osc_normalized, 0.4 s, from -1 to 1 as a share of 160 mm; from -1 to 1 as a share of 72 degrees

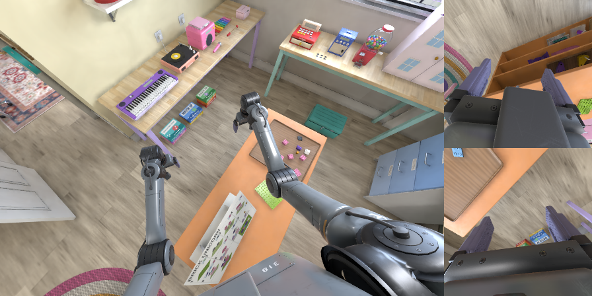R 582 -312 1050, 0 0 -100, 0 100 0, 94. L 529 155 1000, 0 0 -100, 0 -100 0, 94. Base. Camera 215 -23 1771, 37 -16 -92, -39 -92 0

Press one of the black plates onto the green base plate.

[-0.284, -0.202, -0.150, -0.001, 0.000, 0.061, -1.00, 0.000, 0.000, 0.000, 0.000, 0.000, 0.000, -1.00, 0.000, 0.000, 0.000]
